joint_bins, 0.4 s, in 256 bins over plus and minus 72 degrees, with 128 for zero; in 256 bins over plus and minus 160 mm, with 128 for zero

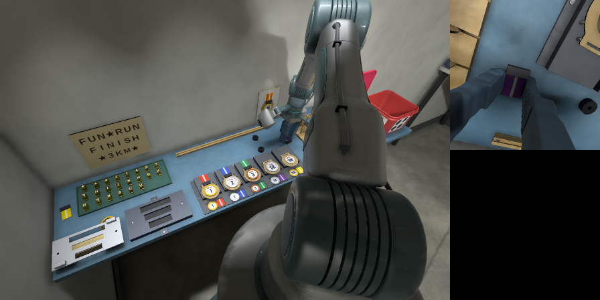R joints 54 71 74 7 38 -51, 412 -500 13, 2 10 -99, 15 98 10, 29. Torso joints 211. Base. Camera 34 182 733, 51 -46 -73, -67 -74 0

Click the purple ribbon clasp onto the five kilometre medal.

128 123 132 128 129 128 63 128 128 128 128
